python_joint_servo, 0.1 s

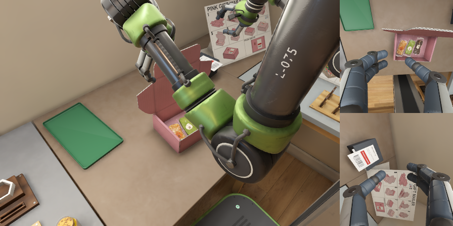R joints 3 -3 118 1 -102 -3, 556 -239 286, 79 0 -62, 62 0 79, 42, tips 0 -30 145, 12 29 146, -12 29 146. L joints 7 -5 127 49 -112 103, 424 174 308, 14 -7 -99, -1 -100 7, 34, tips 0 26 146, 12 -25 146, -12 -25 147. Torso joints 828. Base. Camera -15 476 692, 55 -43 -72, -61 -79 1
right.servo_j([0.052, -0.061, 2.058, 0.010, -1.789, -0.049])
right.gripper.move(0.042)
right.move_thumb(0.000, -0.030, 0.145)
right.move_index(0.012, 0.029, 0.146)
right.move_middle(-0.012, 0.029, 0.146)
left.servo_j([0.126, -0.088, 2.225, 0.856, -1.949, 1.802])
left.gripper.move(0.034)
left.move_thumb(0.000, 0.026, 0.146)
left.move_index(0.012, -0.025, 0.146)
left.move_middle(-0.012, -0.025, 0.147)
torso.move(0.828)
base.move(0.000, 0.000, 0.000)

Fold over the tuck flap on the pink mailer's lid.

right.servo_j([0.052, -0.062, 2.060, 0.009, -1.791, -0.048])
right.gripper.move(0.043)
right.move_index(0.012, 0.029, 0.147)
left.servo_j([0.126, -0.089, 2.228, 0.857, -1.950, 1.803])
base.move(-0.001, 0.000, 0.000)
